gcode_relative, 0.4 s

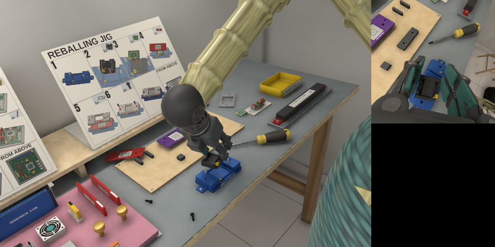R 527 -43 86, 21 -53 -82, -92 -38 0, 43. Camera 32 380 570, 70 -48 -53, -60 -79 -9

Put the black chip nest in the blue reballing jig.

G91 G1 X-13.6 Y-11.7 Z-13.6 A0.0 B0.4 C-12.9 S32.7
